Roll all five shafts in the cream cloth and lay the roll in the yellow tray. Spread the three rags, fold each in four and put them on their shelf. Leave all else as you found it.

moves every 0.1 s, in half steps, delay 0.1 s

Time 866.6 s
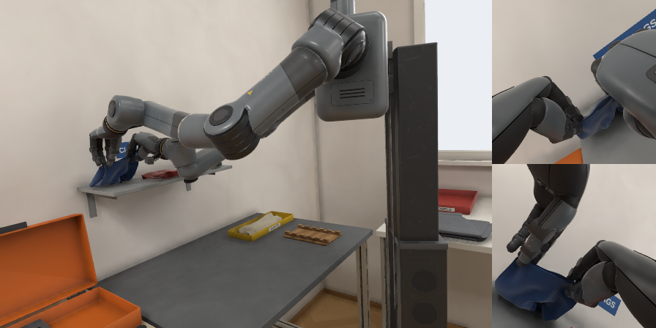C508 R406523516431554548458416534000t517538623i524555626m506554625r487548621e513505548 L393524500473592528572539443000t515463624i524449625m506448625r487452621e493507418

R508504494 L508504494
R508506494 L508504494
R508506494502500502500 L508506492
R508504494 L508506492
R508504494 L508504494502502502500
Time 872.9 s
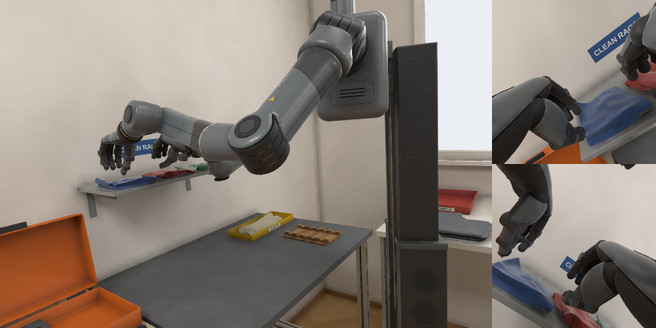C508 R433524510438566543448425540020t517528624i525565624m506565625r486565621e523514558 L406526488473592528572538443020t517472623i525435625m506435625r486435621e502510403

R532474537487500477500 L494480494488500490500
R534474537487500477500 L492482494488500490500
R534476537487498477500 L492480494490500490500
R530482541485498477500 L494482494490500492500
R524486543485498477500 L494482492488500491500
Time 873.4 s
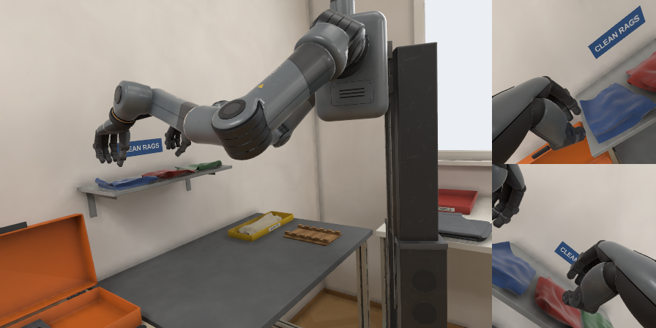C508 R443518520454583532432444548020t517528624i525565624m506565625r486565621e529516567 L405520485482597518576525440020t517472623i525435625m506435625r486435621e496503404

R522488543485498477500e517500527 L494484494488498490500
R522490541485498477500 L492484494490498490500
R520492541487498479500 L494486496492500492500
R520492539487496479500 L496486496492500494500
R517492531489496484500 L498492496494500496500
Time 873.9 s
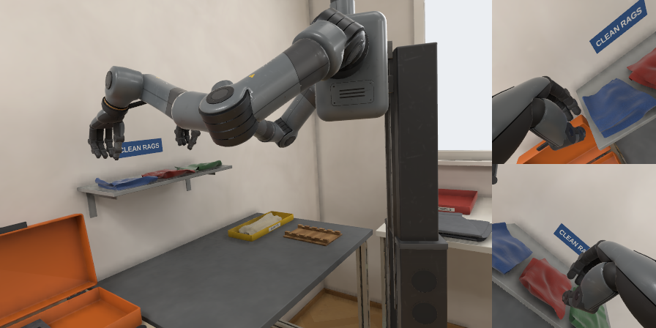C508 R449516531472594519422466552020t517528624i525565624m506565625r486565621e534517574 L403516483490599509578513438020t517472623i525435625m506435625r486435621e491498407

R511494522493498488500 L498494498496500498500
R505498512 L498498498498500498500
hold
hold
hold
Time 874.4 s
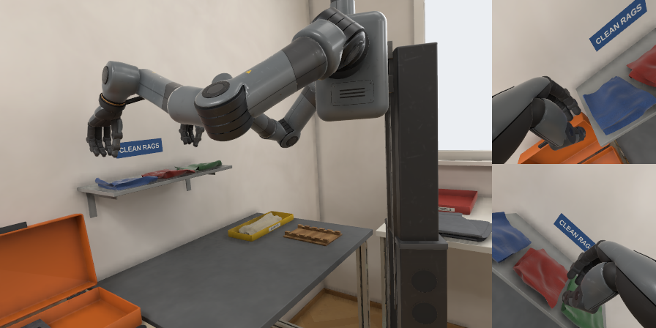C508 R451515535479597514419475552020t517528624i525565624m506565625r486565621e536517575 L403515483492599507578510438020t517472623i525435625m506435625r486435621e490496408

L495506512498500498500
L491514526496500496500
L484522539496500496500
L480528545494500496500
L478530547494500494500
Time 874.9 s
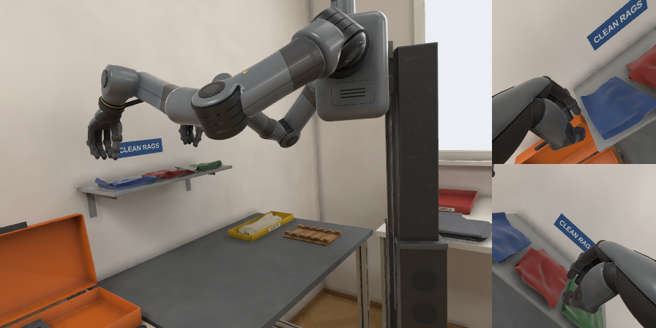C508 R451515535479597514419475552020t517528624i525565624m506565625r486565621e536517575 L400519489496600504578506438020t517472623i525435625m506435625r486435621e486495416

L478530547494500494500
L482534543496500496500
L486538535498500498500
L489546528
L491548520
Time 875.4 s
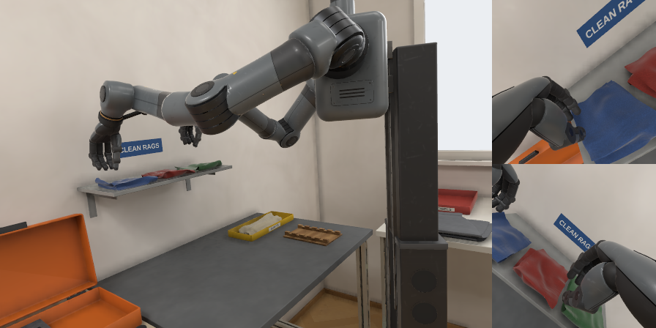C508 R451515535479597514419475552020t517528624i525565624m506565625r486565621e536517575 L395529500501600500578500438020t517472623i525435625m506435625r486435621e483494429

L494542510
L496532504
L498516502
L500504500
hold
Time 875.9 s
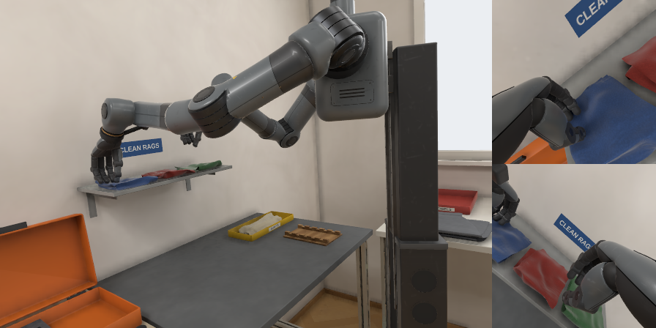C508 R451515535479597514419475552020t517528624i525565624m506565625r486565621e536517575 L394537502500600500578500438020t517472623i525435625m506435625r486435621e483496432

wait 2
L500502500
L500506500
L502510500
L502512500
L500510500
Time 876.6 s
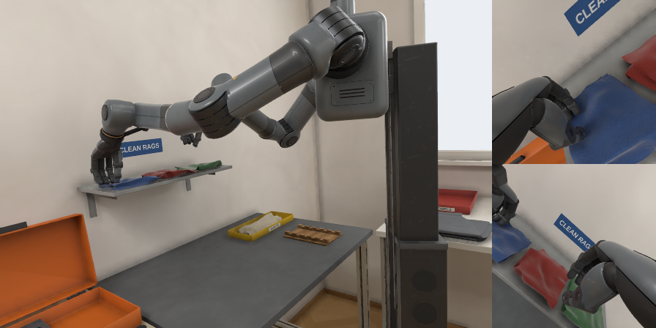C508 R451515535479597514419475552020t517528624i525565624m506565625r486565621e536517575 L394538502500600500578500438020t517472623i525435625m506435625r486435621e484496432

L498506500
L498504502
L498504502
L496504504m500499500
L492502506
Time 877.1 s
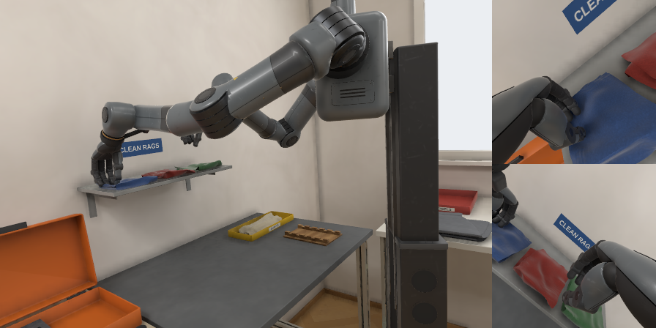C508 R452515535479597514419474552020t517528624i525565624m506565625r486565621e536517575 L393539502500600500578500438020t517472623i525435624m506436624r486435621e484496433

L492502508
L492502508
L494502506
L494502504
L494502504
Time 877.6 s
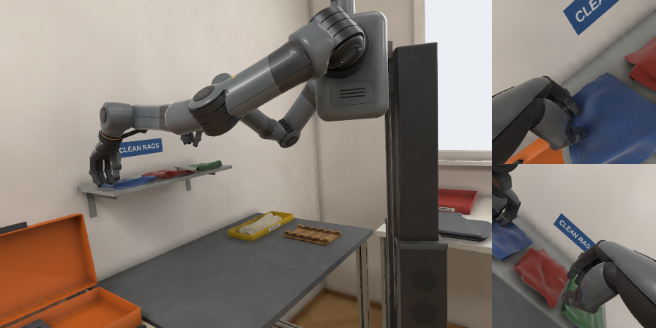C508 R452515535479597514419475552020t517528624i525565624m506565625r486565621e536517575 L391539504500600500578500438020t517472623i525435624m506435624r486435621e483495436

L494502504
L496502504
hold
hold
hold
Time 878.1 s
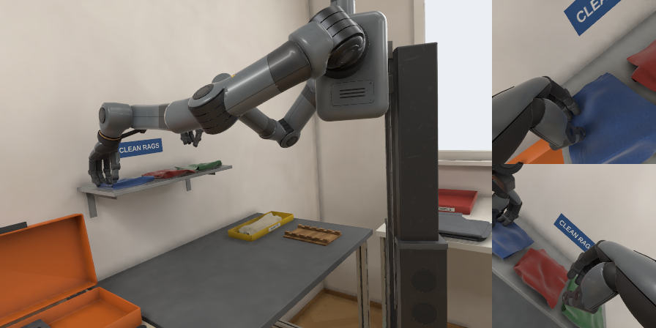C508 R451515535479597514419475552020t517528624i525565624m506565625r486565621e536517575 L391539505500600500578500438020t517472623i525435624m506435624r486435621e482494437

L500486498
L502470496498502500500t500500501i500500501
L509460486500502502500
L517458475502500504500t500499500
L522460465t500500499i500500499
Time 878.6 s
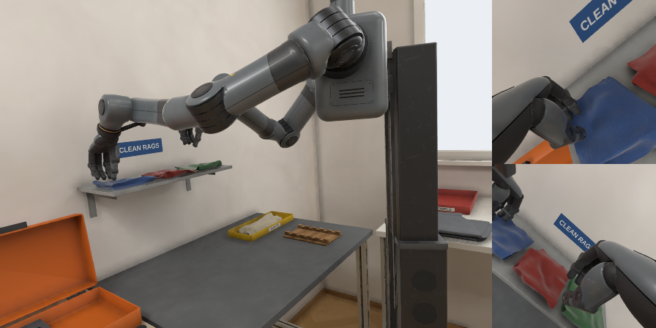C508 R451515535479597514419475552020t517528624i525565624m506565625r486565621e536517575 L392532502498600500578501437020t517471624i525435625m506435624r486435621e483494431

L522462465504500502500
L517468471504500502500
L513478481502500502500
L506488492
L502498498
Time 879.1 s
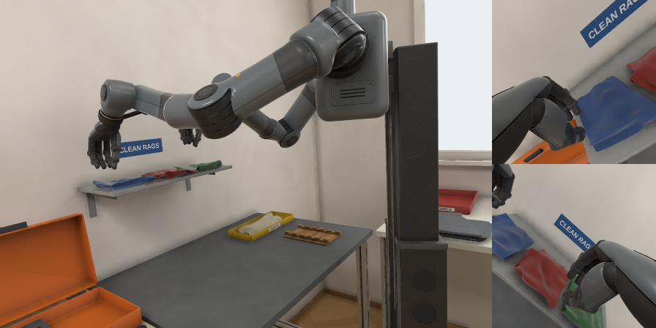C508 R451515535479597514419475552020t517528624i525565624m506565625r486565621e536517575 L397525495496600503578505437020t517472623i525435624m506435624r486435621e485496422

hold
hold
R506500494498500498500t500497500i500503500m500503500r500503500 L512492489502498502500t500504500i500496500m500496500r500496500
R510500490t500492500i501508500m500509500r499508500 L523482477504496504500t500509500i501491500m500491500r499490500
R517500487498500498500t500487500i501513500m500513500r499510500 L531478467504496504500t500514500i501486500m500486500r499489500
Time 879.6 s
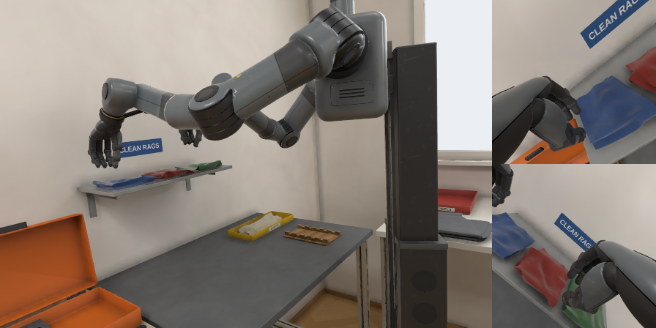C508 R452515534480597513418476552027t517525624i525568624m506569625r485569621e536518574 L399523493495600504579507439029t517476623i526431624m506431624r485431621e486497418

R523500483498502496500t500484500i501516500m500515500r499512500 L538476464504494504500t500517500i502484500m500485500r499488501
R523500481498502494500t500482500i502517500m500517500r499514501 L540480464504494502500t500518500i502483500m500483500r499485501
R523500481496500496500t500482500i502517500m500518500r499516501 L540484464504496502500t500518500i502484500m500483500r499484500
R521502483496500496500t500484500i501515501m500518500r498519500 L542490464502496504500t500515500i502484500m500482500r498483499
R523502483498500496500t500483498i502516499m500517500r498517499e498502494 L544496464502496502500t500515499i501485499m500484500r498481499
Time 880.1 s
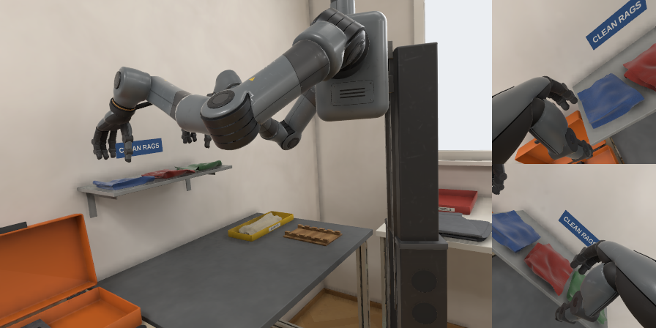C508 R459515529484598510418481554087t517496624i528599625m506599625r483596622e536520571 L411518482490599507581512443088t517505624i528400625m506400625r483404621e494502405

R523500481498500496500r499511499e501506488 L544498464502496502500t500510498
R523500481496500496500r499508499e514530451 L544498464502496502500
R523502479496500494500e529548419 L544498464502496502500e538504454
R523502479498500494500e532544413 L544498464502496502500
R523500481498500496500e529532423 L544500464502496504500
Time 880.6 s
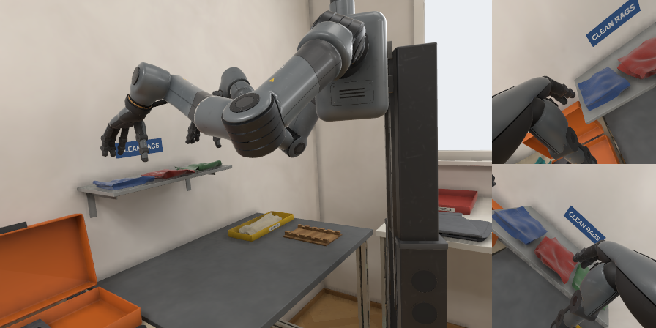C508 R465515524488599508417486554096t517487622i529606624m506607625r482607621e541527557 L421517473487599509583515446096t517512622i529394624m506393625r482393621e505504393

R523502483498500496500e527524435 L544500464502496504500
R521502485498500496500e524516443 L543500466502496502500
R519502485498500496500e522512449 L543498468502496502500
R515500487e516508463 L537498472502496502500
R510500490498500498500e511504476 L529500475502496502500
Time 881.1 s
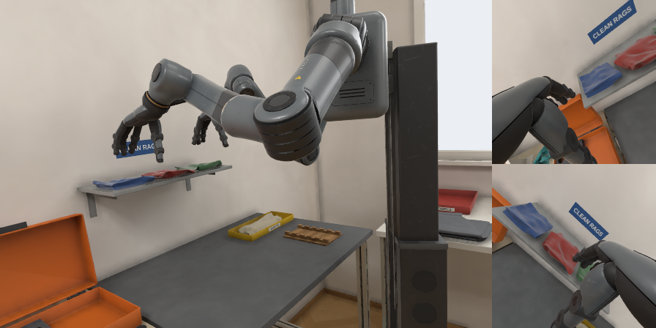C508 R470516520491599506417490554096t517487622i529606624m506607625r482607621e547532542 L433517464483598510584520450096t517512622i529394624m506393625r482393621e518505383

L515500487
hold
L498502502
hold
hold
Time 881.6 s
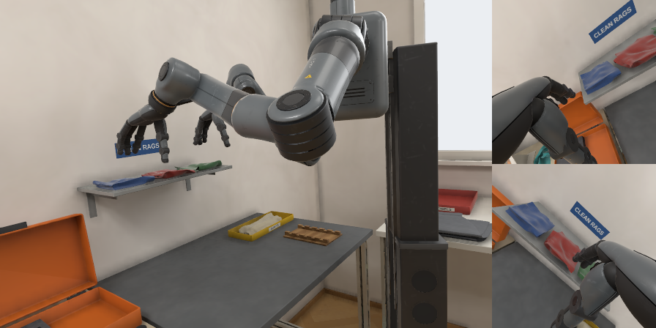C508 R470516520492600505417491554096t517487622i529606624m506607625r482607621e548532541 L434517463483598510585520451096t517512622i529394624m506393625r482393621e521505381

R502500498
R504500496
L500500498
hold
L500500500
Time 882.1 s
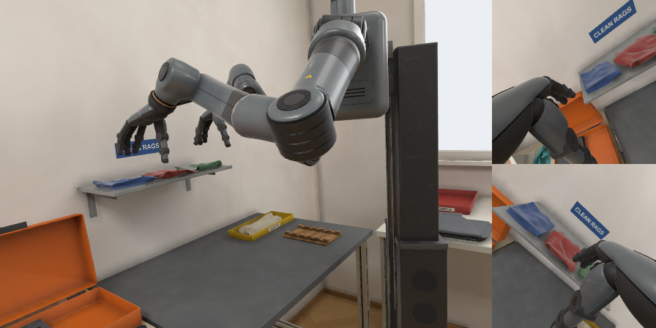C508 R471516519492600505417490554096t517487622i529606624m506607625r482607621e548532541 L435517462483598510585520451096t517512622i529394624m506393625r482393621e521505381

hold
hold
hold
hold
hold
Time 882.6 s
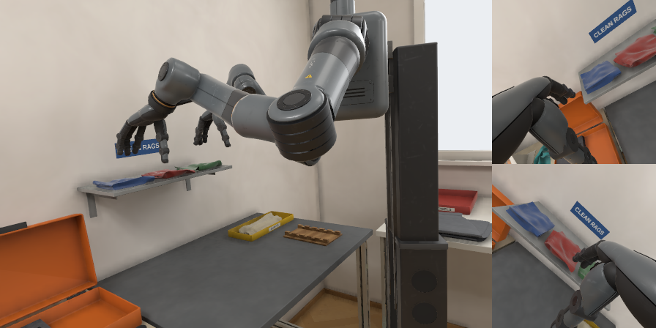C508 R471516519492600505417490554096t517487622i529606624m506607625r482607621e548532541 L435517462483598510585520451096t517512622i529394624m506393625r482393621e521505381

hold
hold
hold
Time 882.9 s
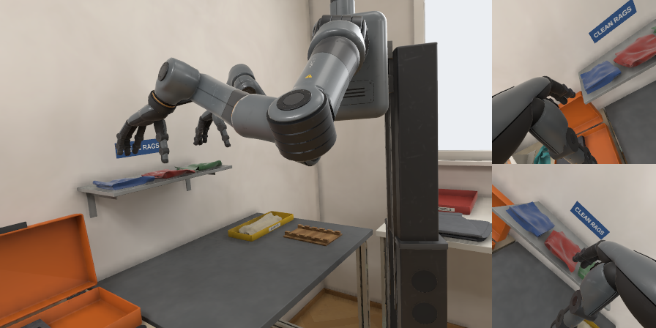C508 R471516519492600505417491554096t517487622i529606624m506607625r482607621e548532541 L435517462483598510585520451096t517512622i529394624m506393625r482393621e521505381

hold
hold
hold
hold
hold
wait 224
done
